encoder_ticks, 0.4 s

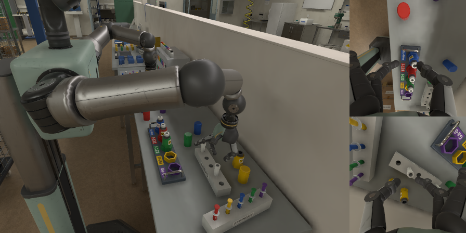R joints 107 25 -117 86 -68 20 22, 581 -142 179, -4 7 -100, -64 77 8, 31, tips 0 -25 145, 23 102 129, 0 24 146, -23 98 133. L joints 135 75 -132 131 -84 9 -36, 376 374 216, 0 -1 -100, 100 2 0, 37, tips 0 29 145, 23 -102 129, 0 -27 146, -23 -101 131. Torso joints 823. Base. Camera 248 -739 721, 20 85 -49, 98 -22 2
3260,2328,713,3028,1273,2280,2297,31,0,-25,145,23,102,129,0,24,146,-23,98,133,3582,2907,542,3542,1094,2145,1633,37,0,29,145,23,-102,129,0,-27,146,-23,-101,131,823,0,0,2048

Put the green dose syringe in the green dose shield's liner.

3247,2371,690,2864,1244,2334,2281,31,0,-25,144,23,102,129,0,24,146,-23,102,129,3582,2907,542,3541,1093,2145,1633,38,0,28,145,23,-102,130,0,-27,146,-23,-103,128,823,0,0,2048
